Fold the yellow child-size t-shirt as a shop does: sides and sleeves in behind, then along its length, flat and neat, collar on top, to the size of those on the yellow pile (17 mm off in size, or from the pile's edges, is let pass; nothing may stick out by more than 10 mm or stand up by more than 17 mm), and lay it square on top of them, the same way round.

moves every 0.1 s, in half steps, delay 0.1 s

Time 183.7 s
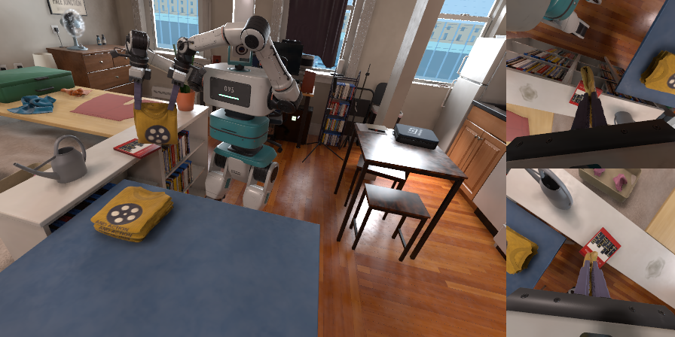C531 R390594511484599502480495598006e370547575 L422594518469595499520505402006e509512486

hold
hold
hold
hold
hold
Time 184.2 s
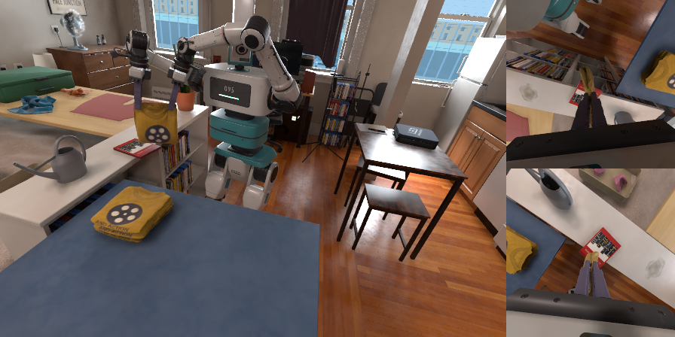C531 R390594511484599502480495598006e370547575 L422594518469595499520505402006e509512486

hold
hold
hold
hold
hold
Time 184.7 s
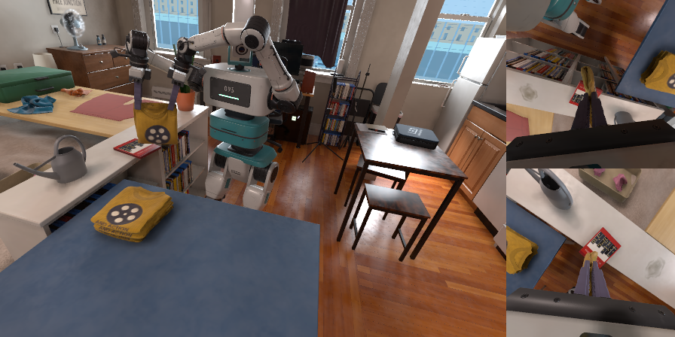C531 R390594511484599502480495598006e370547575 L422594518469595499520505402006e509512486

hold
hold
hold
hold
hold
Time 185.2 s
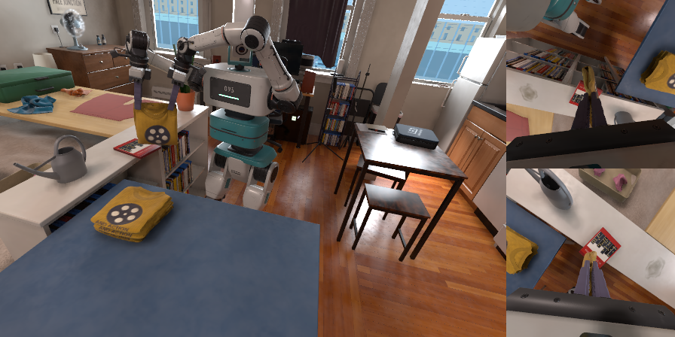C531 R390594511484599502480495598006e370547575 L422594518469595499520505402006e509512486

hold
hold
R501500497 L501500497
R500500494 L502500493498500501500
R500500487497502499500 L501500485496502499500
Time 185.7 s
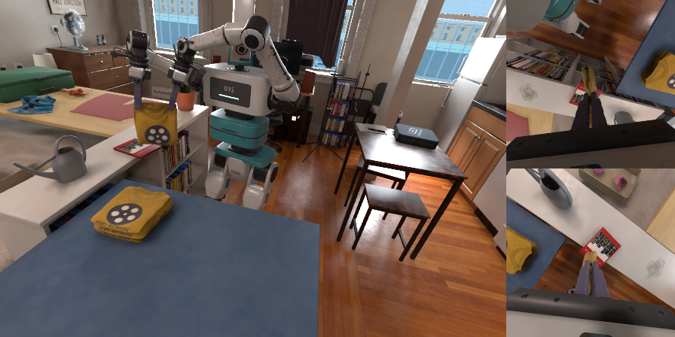C531 R390594510484599502480495598006e370547575 L422594517469595499520505402006e509512486

R502498482496502499500 L504498480
R502498476494504500500 L503498472496504499500
R503498472493506498500 L505498465493506498500
R503498465493506498500 L507498458491506499500
R505498458491508499500 L506498449491506499500
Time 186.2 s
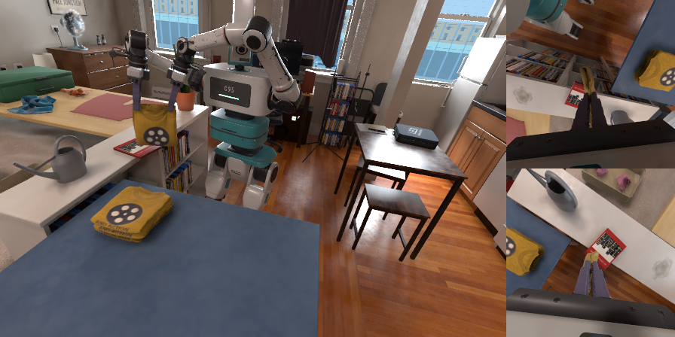C531 R391594504485599498483500599006e371545571 L423594510469595495517500401006e511512482

R506498449489508497500 L506498443489508497500e513500483
R507498445487510498500 L506496435487510498500e514500485
R505496439485510499500 L507496428487510498500e518500479
R507496432485510499500 L509498421487510498500e520502477
R507498428485512499500 L508498417485512499500
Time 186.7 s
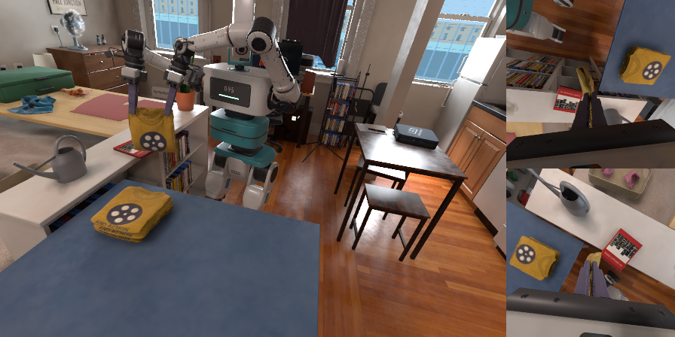C531 R392593489485598488491511599006e372543563 L425593492470595487509489401006e515512476

R507498426483512499500 L507498413483512499500
R507498426483512499500e511488465 L509498413483510499500
R507500426483512499500e513486464 L509500413483510499500
R509498425484512501500 L508500411483512499500
R509500425484512501500 L506498411484512501500e521506476
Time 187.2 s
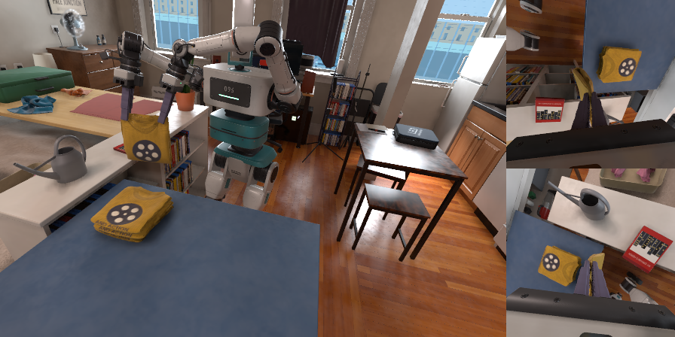C531 R394593469484596476502525597006e375540552 L427593468469592476498475403006e521515468

R509500425483512499500 L508500411484512501500e522506478
R509500425484512501500 L509500413484512501500e522510478
R508500423484512501500 L507500413484512501500e521512476
R508500423484510501500 L506500411484512501500e520514477
R507500426482510504500 L504500412484510503500e518514477
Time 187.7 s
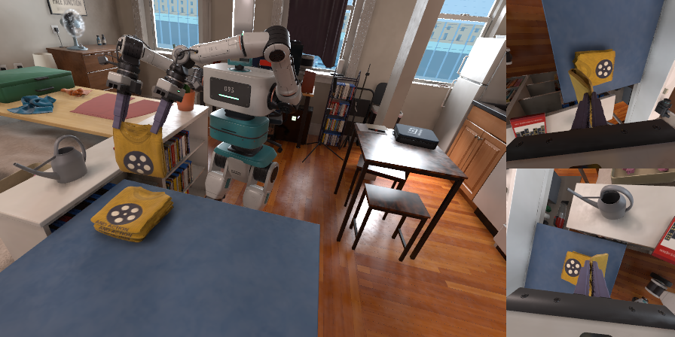C531 R396593448480591465513538591006e380539539 L429593443465588467487461409006e527518462

R504500425482510504500 L502500413484508503500e516516478
R502500423484508501500 L501500415484508503500e510516480
R499502422484506503500 L499502416484506503500e507516483
R497504421482504504500 L495502417482504504500e501518485
R497504421480504504500 L495504415482504504500e499520484
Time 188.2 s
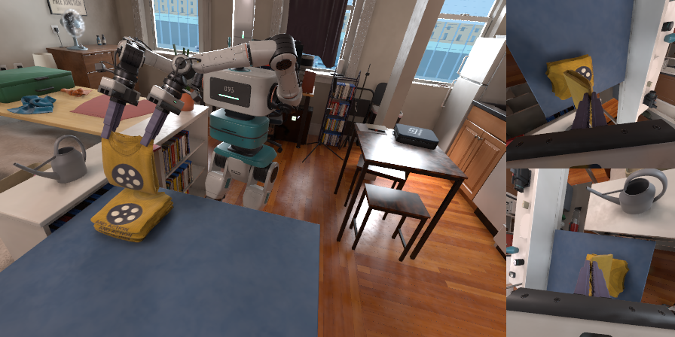C531 R397593426474585453518552584006e387540526 L429593420460581458482448417006e529523456

R495508422480504504500 L493506416482504504500e497520484
R494510424482502504500 L494510420482504504500e493522485
R492512433484502503500 L494514430484502503500e494526483
R493514441486502503500 L492514439487502504500e497534478
R494514449488502502500 L492512450489500504500e496532480
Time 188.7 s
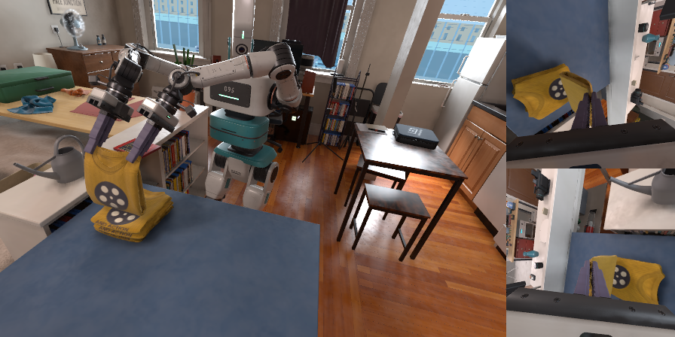C531 R395596406470576442518564575006e393545516 L427596398456573448482436426006e528531451

R493514460491500503500 L493514460491500503500
R494516468491500503500 L494516470492500503500
R494520477492500501500 L494520477494500500500e497530486
R496520482 L496520480494500500500
R497518486496500501500 L497518484
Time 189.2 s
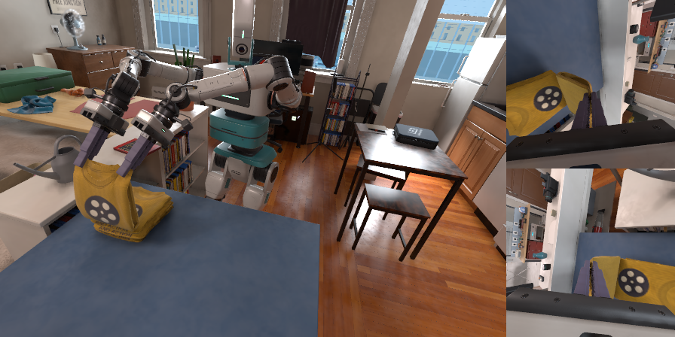C531 R393601397468571437518570570006e395550512 L425601389455568443482430430006e526538447

R499512490 L497512492
R498506494 L499506496498500501500
L499502498
hold
hold
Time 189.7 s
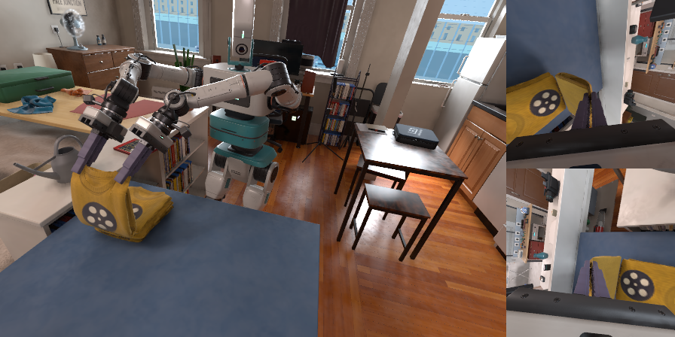C531 R393604395468570436517571569006e396552511 L425603387454567442483429432006e526540447

L500500500
R500500500
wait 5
R500502500 L500502500
R499506498 L499506498
R499510496 L499510496
R499514496 L499514496
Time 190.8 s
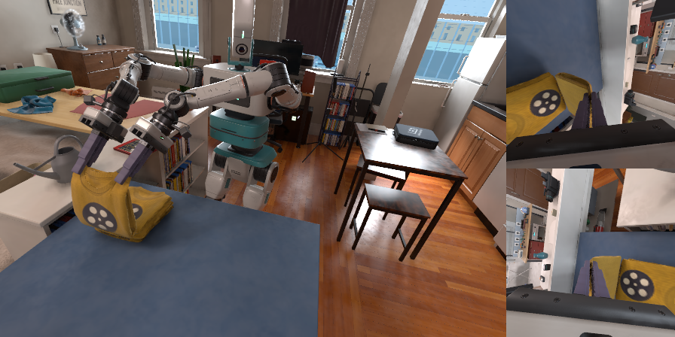C531 R392605395468570436517571569006e396552510 L425604387454567442483429431006e525540446

R499516498 L499516498
R501516502498500501500 L501516502
R504514511496500501500 L504514511498500501500
R506512523496500499500 L508512523494500502500e515504493
R508508537494500500500 L508508537492500503500e519500494
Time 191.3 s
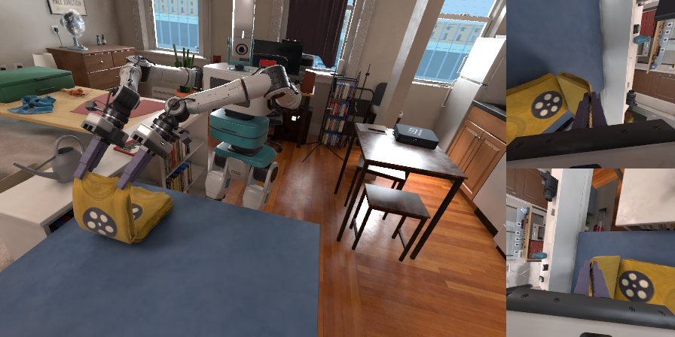C531 R393609396468569435517572568006e393554512 L425609388454566441483428432006e526542445

R511508547492500503500 L511508547492500503500
R510512549491500503500 L510510549492500501500
R509514546490500501500e473492532 L511514545492500501500
R510516541492500501500e477498527 L510518541492500501500
R509518539494500502500 L511518539492500503500
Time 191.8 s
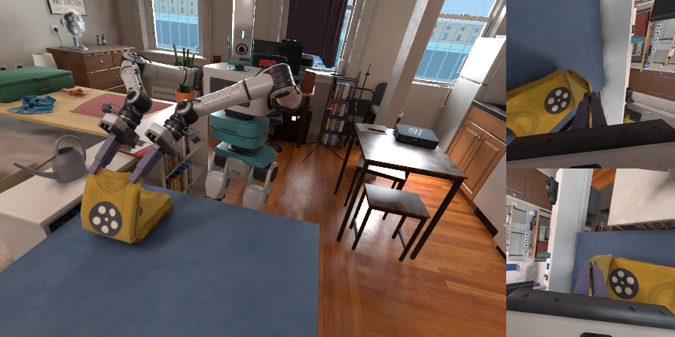C531 R396612408467563430515577562006e385552522 L428612400452561437485423438006e529540445

R509520539494500502500 L509520539492500503500
R508522537492500501500 L508522537492500501500
R510524535492500501500 L508524535492500501500
R508526535494500502500 L509526533494500500500e488506502
R509528533494500502500 L509530533494500502500
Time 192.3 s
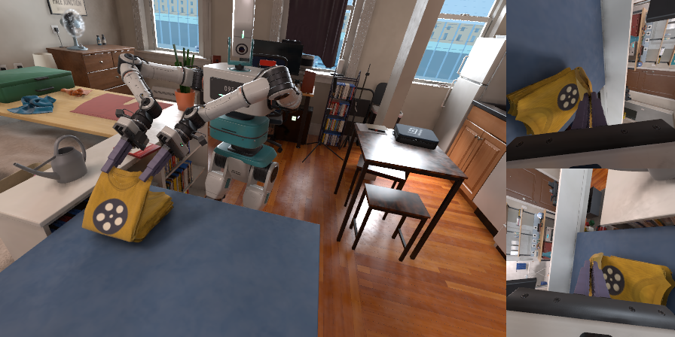C531 R399618419466558426514581556006e380556528 L430618411451555432486419443006e527542445

R506530532494500502500 L507530534494500502500
R506532530494500502500 L506532532494500500500
R506534530494502502500e492520507 L507534527494500500500
R507534527494502500500e495520504 L507536527494500502500
R506536523494500500500 L506534525494500502500
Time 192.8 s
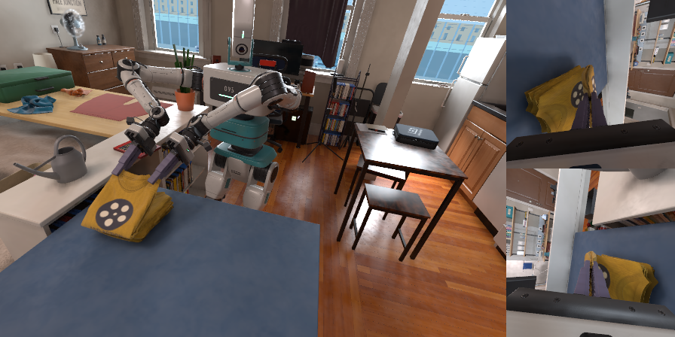C531 R401627427465553423513584552006e377562530 L433627419451551429487416448006e522549444

R505536521494500502500 L506534523494500500500
R504534520494500502500 L504534520494500500500
R504530518 L504532518494500502500e488538496
R503528516496500501500 L503528516494500502500e494542494
R503526514494500502500 L504524513e496536495
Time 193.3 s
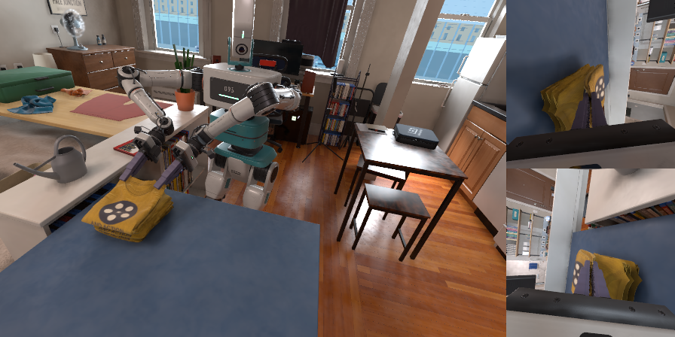C531 R402636433464549420512587548006e376570531 L434636425450547427488413452006e518558444

R504522513 L502522512496500501500
R501518510496500501500 L501518510496500501500
R501516508496500501500 L503516508496500501500
R500514506 L503514508
R502510506498500501500 L502510506496500499500e499520498
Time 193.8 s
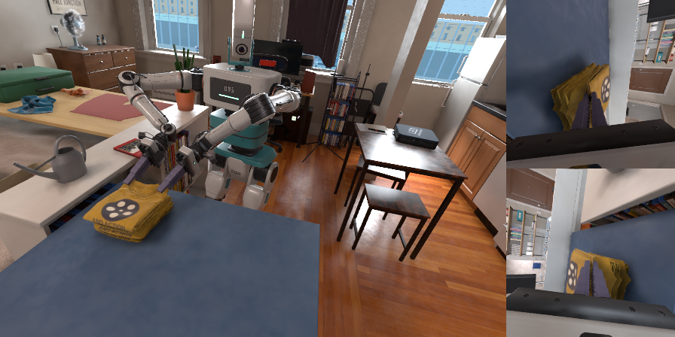C531 R403641436464546419511589545006e376575532 L435641428450544426489411455006e516564444

R501506504 L501506504e503526497
R501504502 L500504500e507522496
hold
L500500500
hold
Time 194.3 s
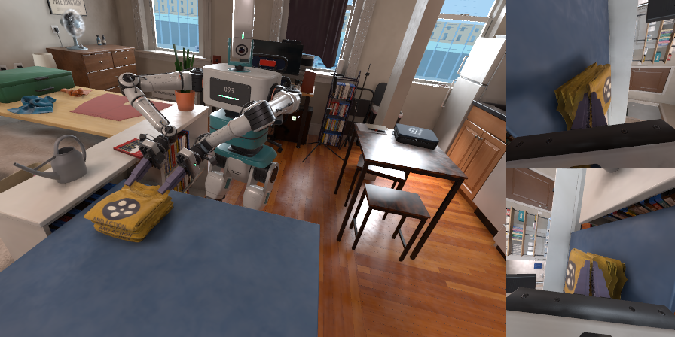C531 R403643436464545418511589544006e376576532 L435643428450543425489411456006e517568443

hold
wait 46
R501500504497500499500 L501500502
R500502506 L502502506498500501500
R501504510496500501500 L501504510496500501500
R504504511494500502500 L502504512496500501500
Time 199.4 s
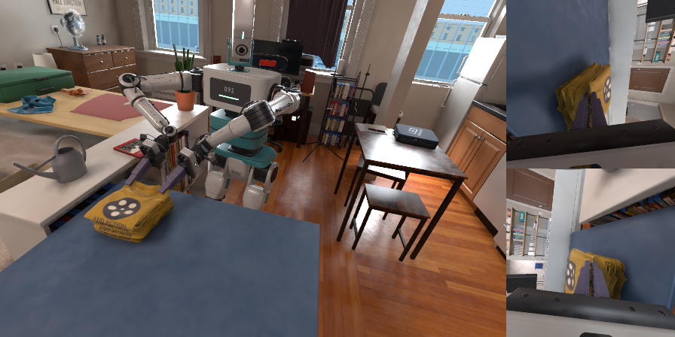C531 R403643438464544418511590543006e375577533 L435643429450542425489410457006e516569444

R503502509 L501502510496500501500
R500500506498500501500 L501502508496500501500
R499500504498500501500
R501502502
hold
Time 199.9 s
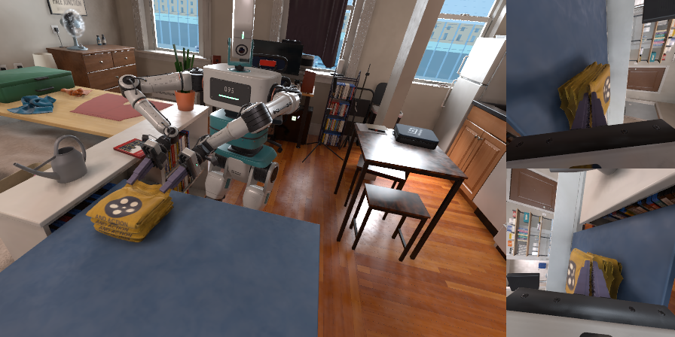C531 R403643439464542417510591541006e375578534 L435643431449540424490409459006e515570444

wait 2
R500500500500500500520 L500500500500500500520
L500498500
R499498498
R499494498 L501496497
R499492496e503488495 L501492496
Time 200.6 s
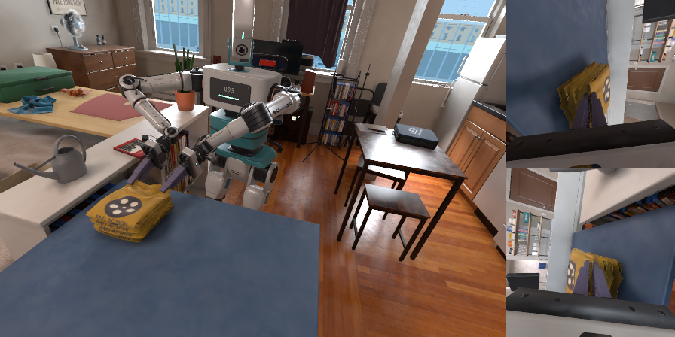C531 R403642439463541416510591540026e375578534 L435642431449539423490409460023e515570444

R499500498e503490495 L499498498
R499496496e500498500 L499498498
R501496504e499500503 L502496506
R503496514 L502496512
R506496523 L505498521
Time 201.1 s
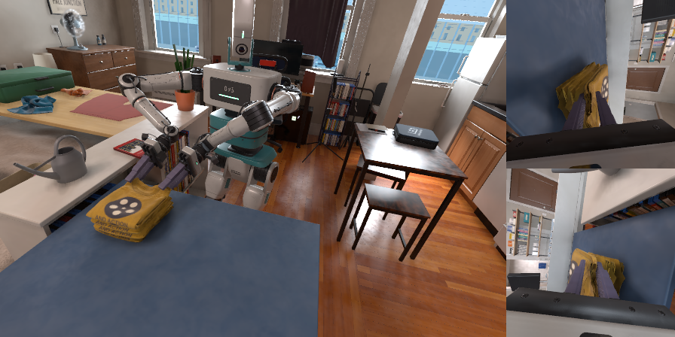C531 R404641440464542417510591541026e375576534 L436641432449540424490409459026e515569444

R508500529 L508500531
R508500535 L508500535
R508498537 L508498537
R508494535 L508494537
R508494531 L508492531e486498509
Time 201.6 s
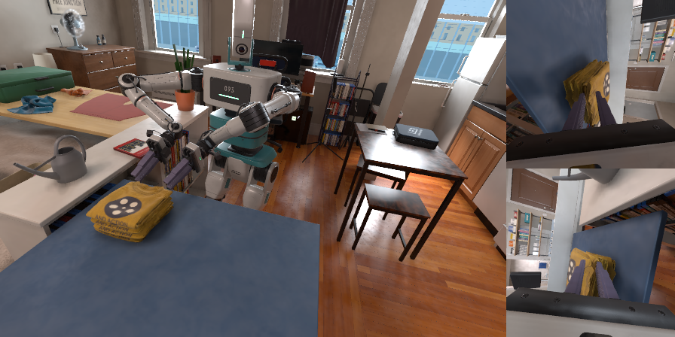C531 R406641449464542417510591541026e373577538 L438641441449540424490409459026e512571446

R504496520 L504496518
hold
L500500500
hold
hold
R500496500502500499500 L500496500502500499500
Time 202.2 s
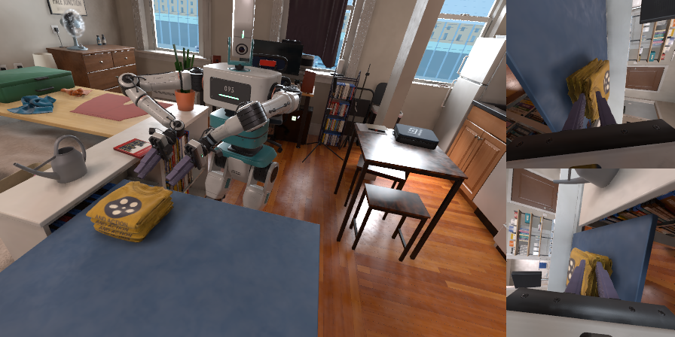C531 R406640452464542417510591541026e372577539 L439640444449540424490409459026e511570446

R500492500504500499500 L500492500504500499500
R501484502506500498500e499474498 L500486500506500498500
R501478502510500499500e496466501 L501480502509500497500
R500472500514500497500 L501472502514500497500
R499468498518500496500 L499466498518500496500
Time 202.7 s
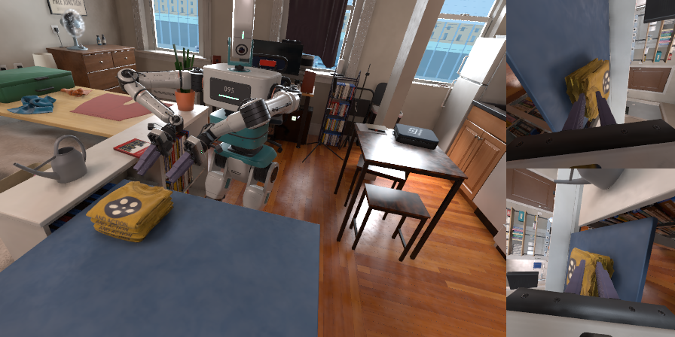C531 R406635452464549420512587548026e372571540 L439635444450547427488413452026e515565444

R497464491521500495500 L499464490521500495500
R496462482523500494500 L496462480523500494500
R494464475523500494500 L493464473523500494500e549458488
R492466469525500494500 L492466469523500494500
R493472466525500494500 L493470466525500494500
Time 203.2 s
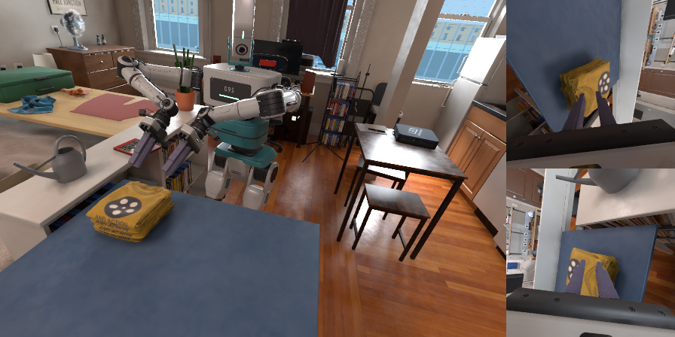C531 R405625446468567433516574565026e373557539 L437625438454564439484426435026e527555441

R493476466525502494500 L492476465526500496500
R493480466525502494500 L492480465526500496500
R493484466525500494500 L493484466523500494500
R494488468521498495500e525478468 L492486469521500495500
R493492473518500496500 L493490473518500496500
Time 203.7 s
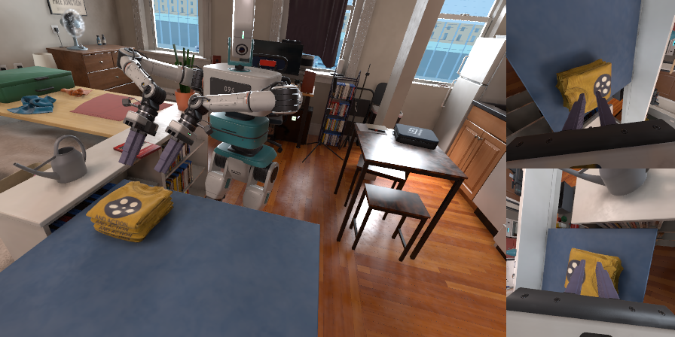C531 R403620437472582450520556581026e380549531 L435620429458579456480444419026e535552439

R495494479514500497500 L494494477514500497500
R496496482511500496500 L496496480512500498500
R496498489508500497500 L498498488508500497500
R497498492504500499500 L498500494504500499500
L499500498
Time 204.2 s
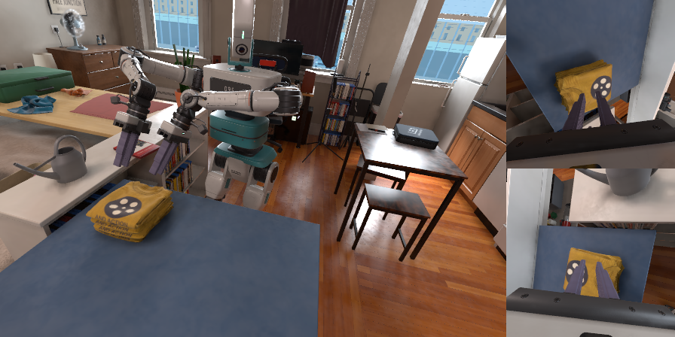C531 R402619433474587458521547586026e383548526 L434619425459584464479453414026e535553439

hold
hold
R497506486502500499493 L497502484501500497493
R492510471503498497500 L492506469503498495500e486500503
R488516451502496493500 L489514453502496493500e476506504
R482520439499496492500 L486520439499496492500e468516504
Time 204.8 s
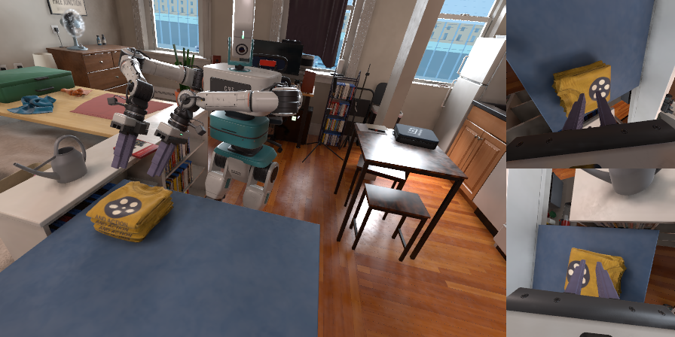C531 R401620428476588460521545587026e385551522 L433620420462585465479455414020e532554439

R481526430497496492493 L485526429497496492493e462518506
R482528426496496493500 L485528425497494491500
R480528422496496493495 L485528423497494491496
R479528425496496493500 L483530424496496493500
R483530436497496492497 L486530433496496493497
